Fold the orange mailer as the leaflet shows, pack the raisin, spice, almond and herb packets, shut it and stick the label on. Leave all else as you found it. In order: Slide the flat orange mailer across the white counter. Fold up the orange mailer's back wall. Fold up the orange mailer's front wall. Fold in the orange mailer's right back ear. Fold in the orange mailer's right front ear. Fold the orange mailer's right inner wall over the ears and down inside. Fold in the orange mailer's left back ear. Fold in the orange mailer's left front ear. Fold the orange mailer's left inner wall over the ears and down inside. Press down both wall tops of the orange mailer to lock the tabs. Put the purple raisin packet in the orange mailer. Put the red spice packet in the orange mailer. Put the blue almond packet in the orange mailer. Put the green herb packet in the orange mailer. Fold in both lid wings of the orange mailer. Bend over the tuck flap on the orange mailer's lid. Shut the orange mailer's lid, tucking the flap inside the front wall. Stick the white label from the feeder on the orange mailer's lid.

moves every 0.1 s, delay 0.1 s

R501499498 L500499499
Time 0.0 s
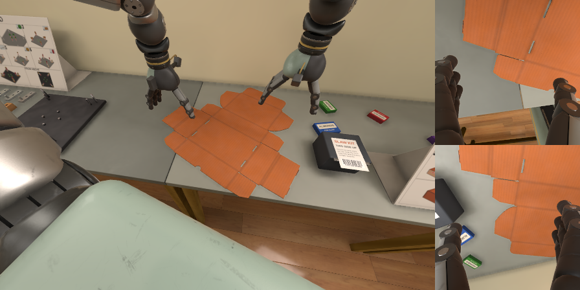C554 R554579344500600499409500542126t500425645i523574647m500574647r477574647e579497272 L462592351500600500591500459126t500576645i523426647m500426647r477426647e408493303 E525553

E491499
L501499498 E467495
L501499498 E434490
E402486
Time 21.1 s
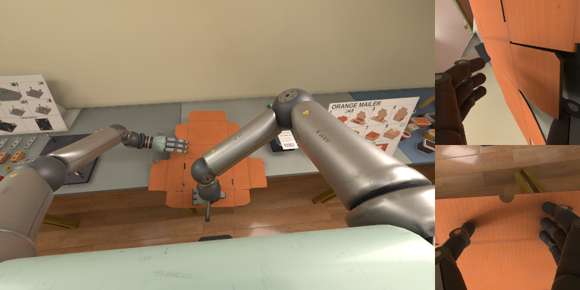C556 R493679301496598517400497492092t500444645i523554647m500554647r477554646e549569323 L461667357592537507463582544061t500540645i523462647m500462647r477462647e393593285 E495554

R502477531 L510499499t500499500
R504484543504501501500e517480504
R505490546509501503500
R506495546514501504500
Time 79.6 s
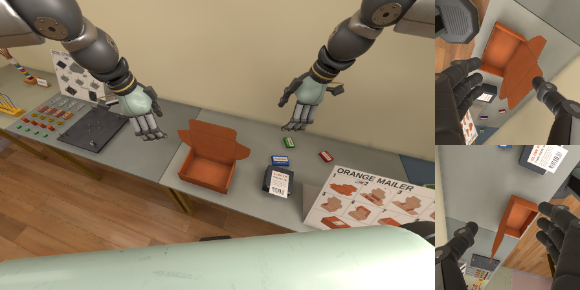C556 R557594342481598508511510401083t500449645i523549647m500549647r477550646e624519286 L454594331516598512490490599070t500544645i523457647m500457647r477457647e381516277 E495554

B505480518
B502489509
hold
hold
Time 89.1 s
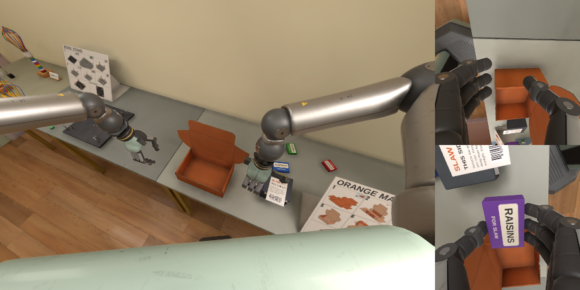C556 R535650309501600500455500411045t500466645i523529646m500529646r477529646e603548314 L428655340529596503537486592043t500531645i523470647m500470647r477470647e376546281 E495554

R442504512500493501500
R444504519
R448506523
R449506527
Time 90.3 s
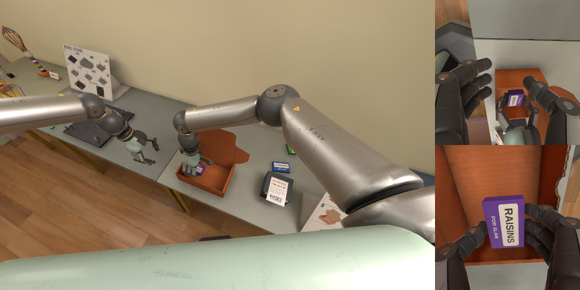C556 R476676335500600499463499407045t500466645i523529646m500529646r477529646e539566321 L428655340529596503537486592043t500531645i523470647m500470647r477470647e376546280 E495554

R504525501
R502514499
R501508499
R502504499
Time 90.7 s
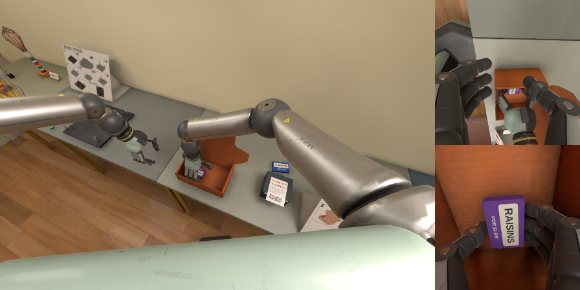C556 R476686336500600500463500407045t500466645i523529646m500529646r477529646e536574318 L428655340529596503537486592043t500531645i523470647m500470647r477470647e376546280 E495554

R502501499
hold
hold
hold
hold
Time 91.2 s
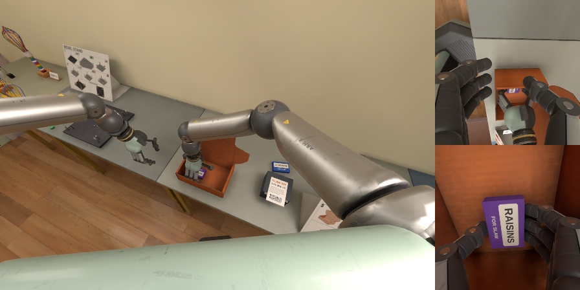C556 R476687336500600500463500407045t500466645i523529646m500529646r477529646e536575318 L428655340529596503537486592043t500531645i523470647m500470647r477470647e376546280 E495554

hold
R502499499
hold
hold
R502499499
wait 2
Rt500505499i500499500m500497500r500498500
Rt500501500i500499500m500499500r500499500
Rt500499500i500501500m500501500r500501500
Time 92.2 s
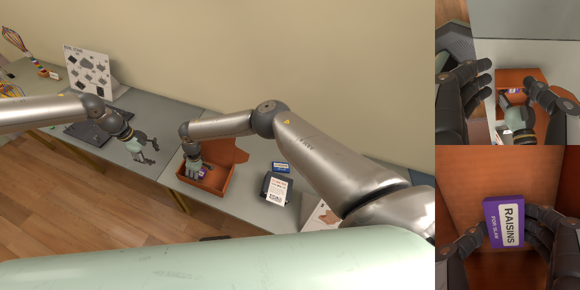C556 R477687336500600500463500407046t500466645i523530646m500529647r477529646e536575318 L428655340529596503537486592043t500531645i523470647m500470647r477470647e376546280 E495554

Rt500499500
Rt500499500i500501500m500501500r500501500
Rt500499500i500502500m500501500r500501500
Rt500495500i500505500m500505500r500505500
Rt500492500i500510500m500510500r500510500
Rt500489500i500512500m500513500r500513500
Rt500491500i500511500m500511500r500511500
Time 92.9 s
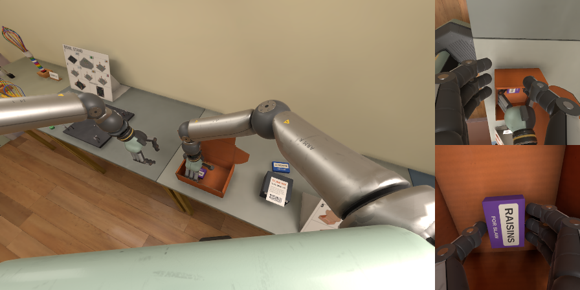C556 R477687336500600500463500407057t500460645i523535646m500535647r477535647e536575318 L428655340529596503537486592043t500531645i523470647m500470647r477470647e376546280 E495554

Rt500495500
hold
hold
hold
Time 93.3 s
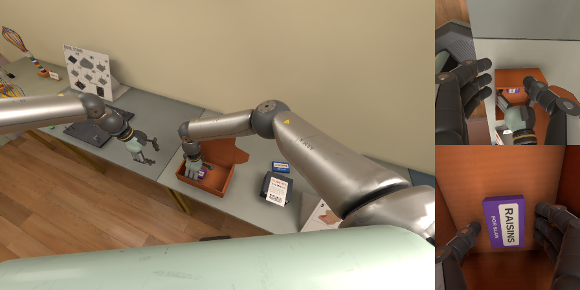C556 R477687336500600500463500407075t500453645i523546646m500545647r477545647e536575318 L428655340529596503537486592043t500531645i523470647m500470647r477470647e376546280 E495554

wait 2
R501497499
R501493499
R501480498
R501461497
R505448493
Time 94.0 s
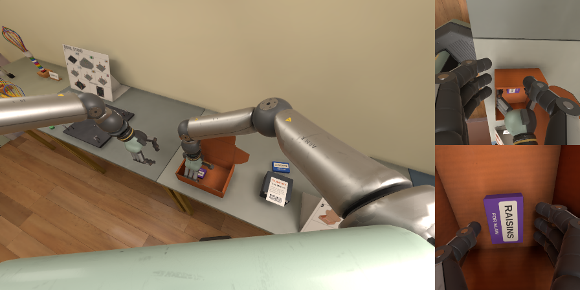C556 R476683336500600500463500407075t500453645i523546646m500545647r477545647e537573319 L428655340529596503537486592043t500531645i523470647m500470647r477470647e376546280 E495554

R513444488e522464510
R527452481
R541463474
R551476470e547474504
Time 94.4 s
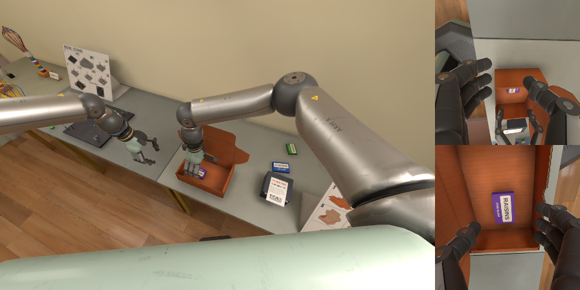C556 R482661332500600501463501407075t500453645i523546646m500546647r477546647e549558324 L428655340529596503537486592043t500531645i523470647m500470647r477470647e376546280 E495554

R556484469e548475500
R556489468499501499500
R557493469499502499500
R558494473500505500500
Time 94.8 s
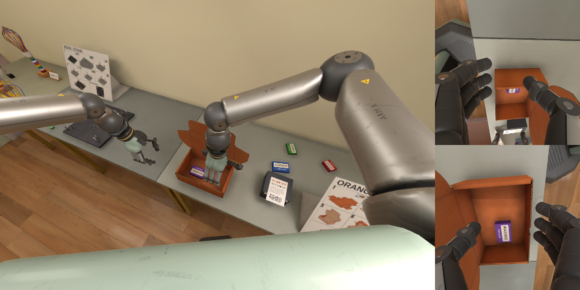C556 R508652317500600500462500408075t500453645i523546646m500546647r477546647e576549324 L428655340529596503537486592043t500531645i523470647m500470647r477470647e376546280 E495554

R561495478500510500500
R564496486499513500500e560495476
R565497495499513499500
R563497506500513499500
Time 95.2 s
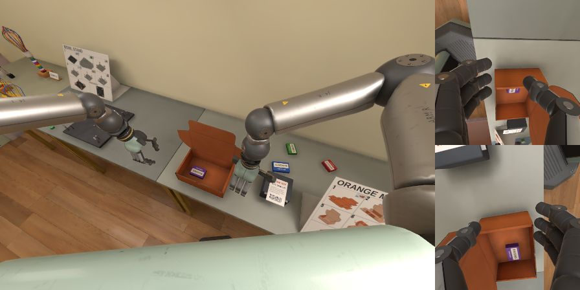C556 R531650310500600500450500413075t500453645i523546646m500546647r477546647e597548317 L428655340529596503537486592043t500531645i523470647m500470647r477470647e376546280 E495554

R562498516500513500500
R559499524500513500500
R555499531500513499500e533498467
R552500537500514499500e521497476
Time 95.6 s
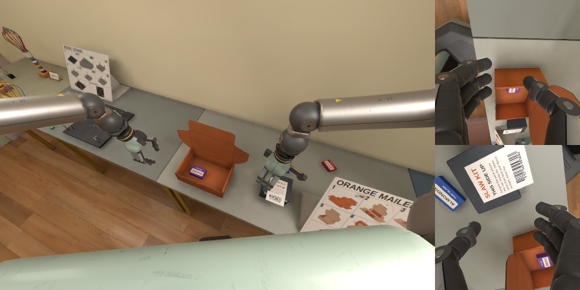C555 R557649317499600500434500425075t500453645i523546646m500546647r477546647e622548300 L428655340529596503537486592043t500531645i523470647m500470647r477470647e375546281 E495554

R549501540500514499500
R549503539500513499500
R551505536500513499500
R555507531501513500500
